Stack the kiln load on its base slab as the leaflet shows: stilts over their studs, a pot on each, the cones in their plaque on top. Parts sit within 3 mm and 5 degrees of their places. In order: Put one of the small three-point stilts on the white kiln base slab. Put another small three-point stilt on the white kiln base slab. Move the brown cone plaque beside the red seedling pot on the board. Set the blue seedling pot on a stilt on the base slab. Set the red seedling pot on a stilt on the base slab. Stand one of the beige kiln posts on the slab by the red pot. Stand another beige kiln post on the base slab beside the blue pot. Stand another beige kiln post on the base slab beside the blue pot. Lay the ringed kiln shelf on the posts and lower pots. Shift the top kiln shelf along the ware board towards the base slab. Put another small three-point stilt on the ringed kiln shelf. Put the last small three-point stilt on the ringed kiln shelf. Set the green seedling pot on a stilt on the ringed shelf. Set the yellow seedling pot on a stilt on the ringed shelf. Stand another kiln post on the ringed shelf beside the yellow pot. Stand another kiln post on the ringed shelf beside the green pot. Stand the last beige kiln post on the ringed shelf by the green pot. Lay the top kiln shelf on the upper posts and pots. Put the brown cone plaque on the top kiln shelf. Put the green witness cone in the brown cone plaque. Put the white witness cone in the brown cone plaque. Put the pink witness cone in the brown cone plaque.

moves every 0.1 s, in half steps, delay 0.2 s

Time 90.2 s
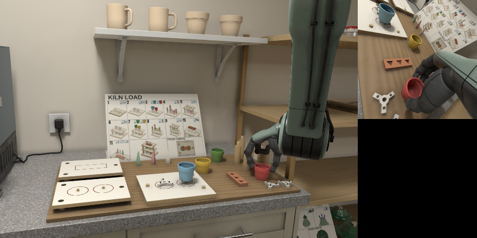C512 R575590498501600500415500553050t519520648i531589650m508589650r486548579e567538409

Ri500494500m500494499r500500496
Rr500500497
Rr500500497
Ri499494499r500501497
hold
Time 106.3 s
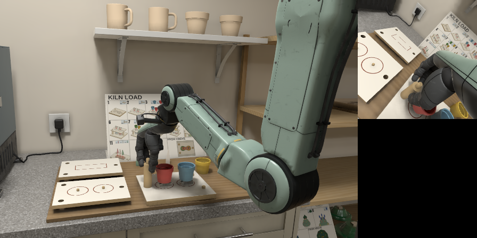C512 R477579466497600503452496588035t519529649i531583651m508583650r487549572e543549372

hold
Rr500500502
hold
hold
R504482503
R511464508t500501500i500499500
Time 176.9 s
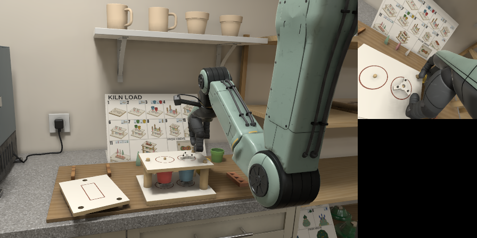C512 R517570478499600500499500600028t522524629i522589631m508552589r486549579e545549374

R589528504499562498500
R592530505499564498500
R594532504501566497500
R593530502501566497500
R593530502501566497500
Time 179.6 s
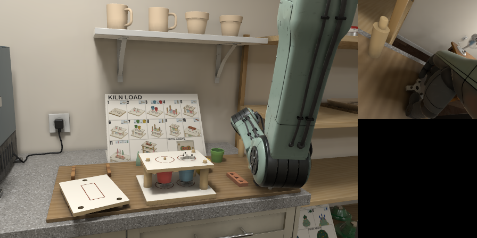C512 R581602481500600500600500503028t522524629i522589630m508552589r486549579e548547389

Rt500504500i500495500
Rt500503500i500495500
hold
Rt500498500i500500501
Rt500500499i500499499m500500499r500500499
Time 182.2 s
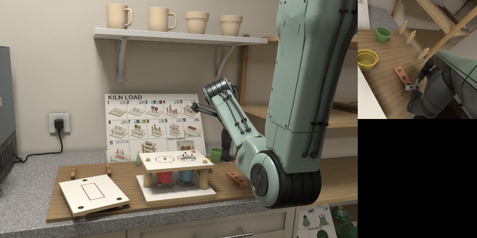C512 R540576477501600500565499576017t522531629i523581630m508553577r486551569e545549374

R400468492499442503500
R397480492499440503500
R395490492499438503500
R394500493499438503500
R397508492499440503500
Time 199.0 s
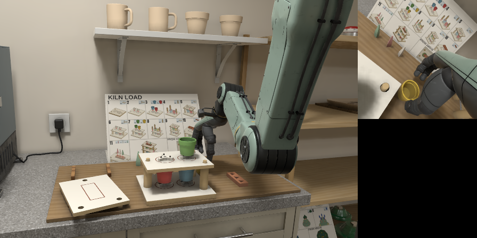C512 R524583509500600500463500593067t520513649i531599650m508599650r486548580e545544399

R500514500
R499528498
R499530498
R500524500
R500514500
hold
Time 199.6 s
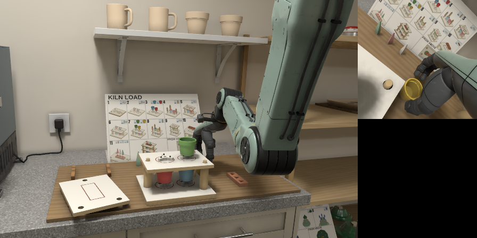C512 R523589509500600500462500593067t520513649i531599650m508599650r486548580e545544398

hold
Rt500502500i500498500m500498500
Rt500505500i500495500m500495500
Ri500495500
Rt499505500i500495500m500495500
Rt499504500i500495500m500495500
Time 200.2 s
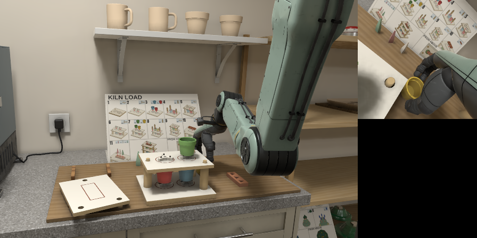C512 R523590509500600500463500593059t520516649i531595650m508595650r486548580e545544398

Rt500504500i500495500m500495500
Rt500504500i500495500m500495500
Rt500499500i500495500m500495500
Rt500502500i500499500m500499500
Rt501508499i499499500m500498499r500500498
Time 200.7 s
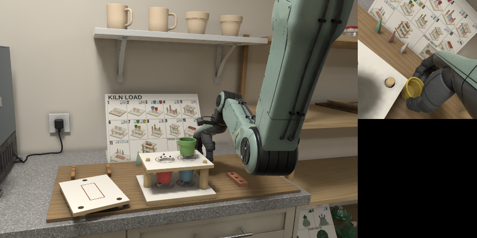C512 R523590509500600500463500593050t519519649i531588650m508589650r486548580e545544398

Rt501514498i499498499m500497498r500500496
Ri499496499
Rt500512499i499493499m500493499r500500496
Rm500493499r500500497
Rr500500497
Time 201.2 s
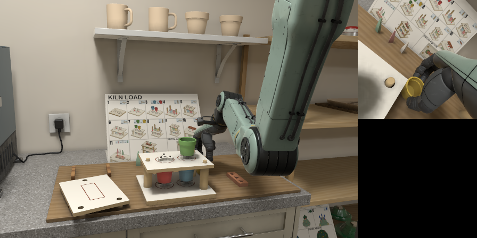C512 R523590509500600500463500593048t519522648i531589650m508589650r487549576e545544398

Rt501512498i500494499r500501497
hold
R500496500r500501497
R500478500
R500456500r500501497
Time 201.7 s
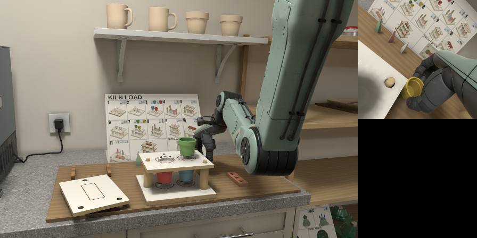C512 R523589509500600500463500593048t519521649i531588650m508589650r486550571e545544398

R498430501
R495410498
R480404492498498501500r500501499
R462412483
R440430474
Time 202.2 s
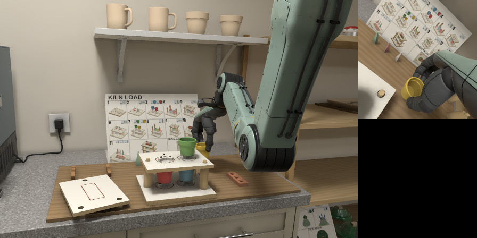C512 R521570508500600500462500593048t519521649i531588650m508588650r486551568e544543402

R422452465
R411472458
R409486454
R418492445
R433492435
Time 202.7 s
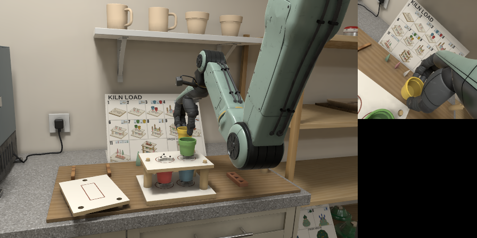C512 R500558498500600500462500593048t519521649i531588650m508588650r486551568e537543401

R458492421500498500500
R477492411
R491494415
R496498430
R498512456
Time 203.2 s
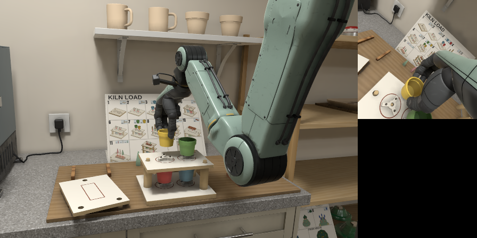C512 R489556477501600501462500592048t519521649i531588650m508588650r486551568e537547387

R501522479
R501518493
hold
hold
hold
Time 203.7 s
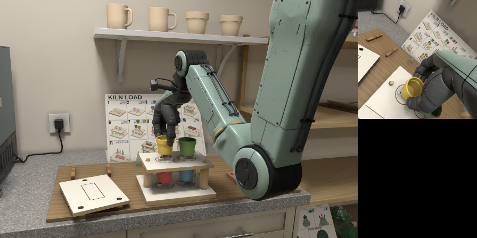C512 R489559470500600500461500592048t519521649i531588650m508588650r486551568e540548381

R500502500
R500508500
R500510500
R500508500
hold
hold
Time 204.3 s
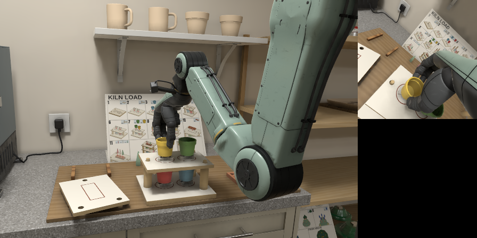C512 R489561470500600500461500592048t519521649i531588650m508588650r486551568e540548380

R502500499
hold
R500500500t501509499i499495499m500495499
Rt500503500i500498500m500498500
Rt500499500i500501500m500501500
hold
Ri500501500m500501500
Rt500499500i500501500m500501500
Rt500497500i500503500m500503500
Rt500493500i500507500m500508500r500499503
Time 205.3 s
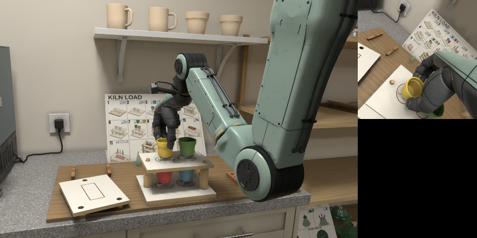C512 R489561470500600500461500592052t519519649i531590650m508590650r486551568e540548380

Rt500493500i500508500m500509500r500497507
Rt500496500m500506500r500497508
Ri499503500r500498507
Rr500500505
hold
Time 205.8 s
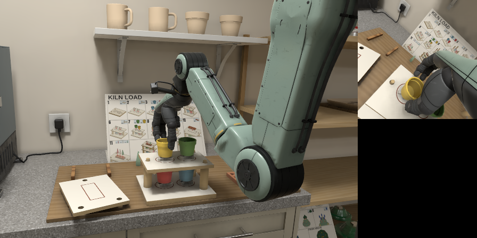C512 R489561470500600500461500592067t519513649i531598650m508599650r487548576e540548380

Rr500500502
hold
Rr500500501
hold
R500496500
R503480501
R509464504
R527458513
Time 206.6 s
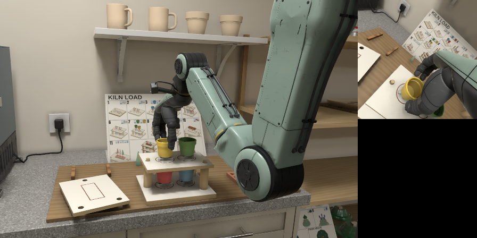C512 R490560470500600500461500592067t519512649i530599650m508599650r486548580e540548381

R548460523t501502500i500498500m500498500
R565480530501500502500t501505500i500495500m500494500
R576500535t500508500i500492500m500491500
R584512538t500510500i500490500m500490500
R588514541t500511500i500489500m500489500
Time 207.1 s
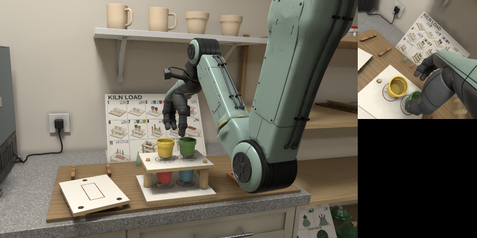C512 R501552476499600500461499592061t520515649i530596650m508595650r486548580e541547386

R591516542t500510500i500495500m500494500
R591516543502502499500t500503500i500495500m500495500
R591516543t500503500
R592516541t500501499m500497499
R591516542502500499500t500507498i500496499m500496498r500500497
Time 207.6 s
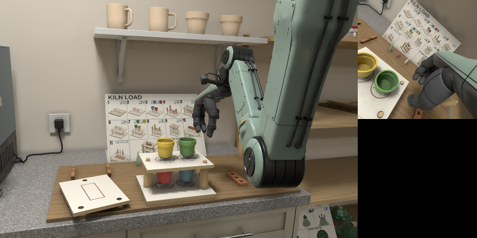C512 R526556488499600501461499592037t520528649i530584650m508583650r486548580e547547391

R591516542t500499500i500499500m501500500r500500501
R591514542t500500501r500500501
R591516542502502499500m500502501
R591516542i500501500
R591514542
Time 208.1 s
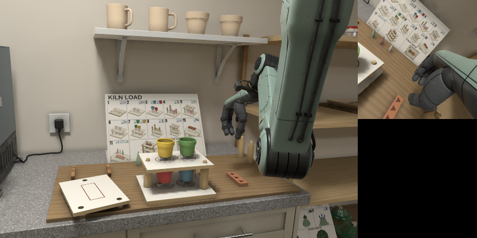C512 R552561499498600501461498592033t519530649i530581650m509582650r486548580e555544399

R588514541504500498500
R582516537
R569522530502502499500
R553530525
R531534513
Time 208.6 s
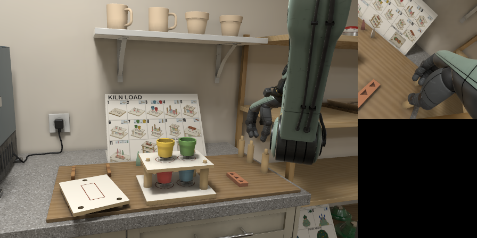C512 R576565511498600502462497592033t519530649i531582650m508582650r486548580e565539409

R512534505
R503520501
R499506498
hold
hold
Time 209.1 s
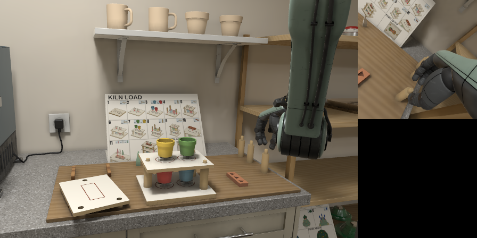C512 R582573513499600503462497593033t519530649i530582650m508582650r486548580e566538409

R500514500
R500528500
R499536498
R499538498
R499532498
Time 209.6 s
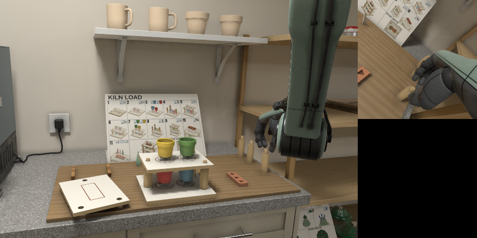C512 R582577513499600503462497593033t519530649i531582650m508582650r486548580e566539408

R500522500
R500510500
hold
hold
R500500500t500503500i500498500m500498500
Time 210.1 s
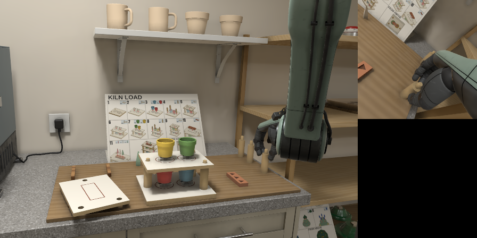C512 R582583513499600503462497593033t519530649i531582650m508582650r486548580e566539407

Rt500506500i500495500m500495500
Rt500506500m500495500
Rt500505500i500495500m500495500
Rt500505500i500495500m500495500
Rt500502500i500495500m500495500
Rt500502499i500499499m500499499
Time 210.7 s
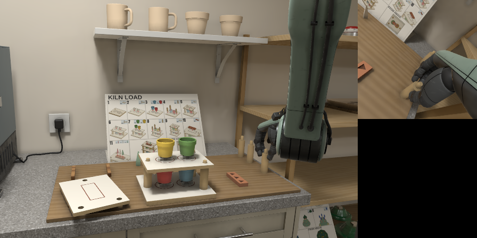C512 R582583513499600503462497593021t520536649i531577650m508576650r486548580e566539407

Rt500507498i500498499m500498499r500500499
Rt501513497i499497499m500497498r500500496
Rt501515496i499494499m500494498
Rt501513496i499493498r500500496
Ri499492498m500493497r500500497
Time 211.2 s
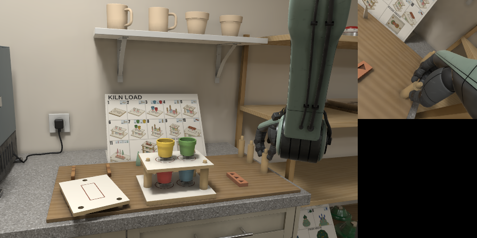C512 R582583513499600503462497593018t520538649i531576650m508575650r486548578e566539407

Rr500500497
Rr500500497
Rr500501497
R500496500
R500478500t501513497r500501497
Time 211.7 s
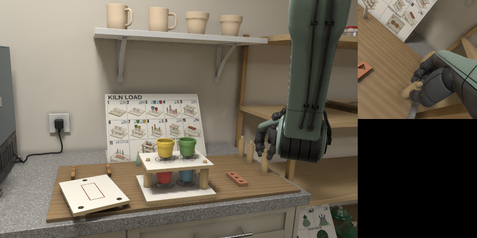C512 R582583513499600503462497593017t520538649i531575650m508574650r487549572e566539407

R497458499
R492438497
R482426491500498500500r500501498
R464430482
R444442474500496500500
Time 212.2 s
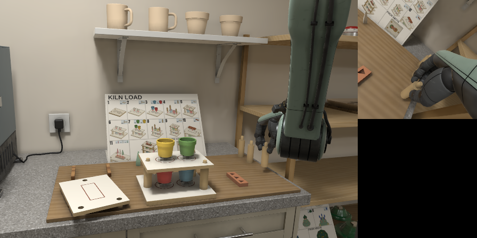C512 R581573513499600503462496593017t519538649i531575650m508574650r486550569e565539408

R427454467498494501500
R417458464499494503500
R413462461499496503500
R412462459498496501500
R412462459498494501500
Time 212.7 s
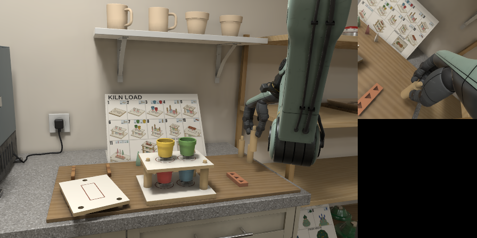C512 R563558505499600504459496591017t519538649i531575650m508574650r486551568e558542403

R413462461499494503500
R413460461499494503500
R410462460498494501500
R410462460498494501500t502513496r500501500
R410464460499494503500
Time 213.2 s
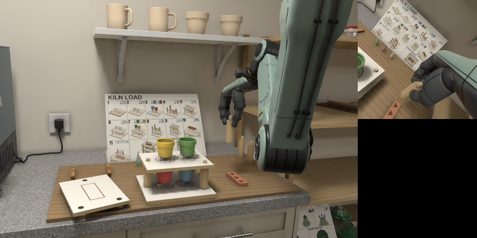C512 R539547494498600504454496589017t519538649i531575650m508574650r486551568e550544399

R410468460499494503500
R409472458498492501500
R409480458498494501500
R408486459501494502500
R407494458501494502500
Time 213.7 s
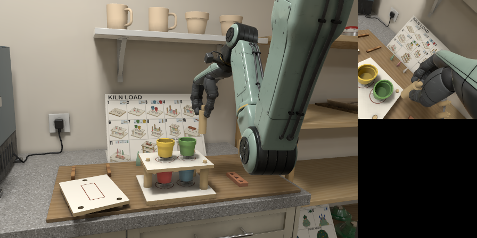C512 R514538483498600504449496586017t520538649i531575650m508574650r486552568e542544398

R407500458499494503500
R410502460499494503500
R416506462499494503500
R427522467499494503500
R442538473
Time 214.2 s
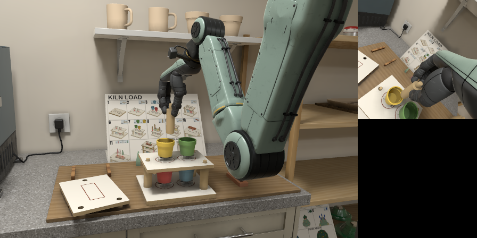C512 R488538471497600504445495583017t520538649i531575650m508574650r486552568e534545393

R464552482500498500500
R482562491
R494554496501498502500
R500540500
R503522501
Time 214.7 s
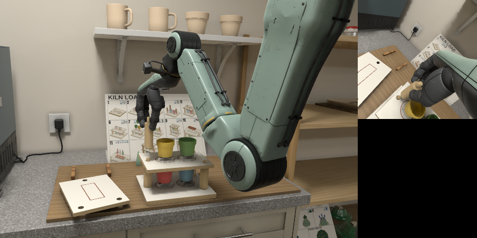C512 R477551466497600503443496582017t520538649i531575650m508574650r486552568e536547384

hold
hold
hold
R502506499
R502510499499500503500
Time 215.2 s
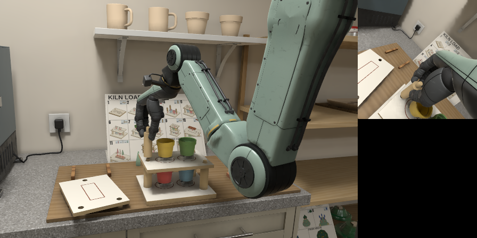C512 R477555466496600503443495582017t520538649i531575650m508574650r486552568e537548382

R500510500
R500510500
R500510500
R500508500
R500504500
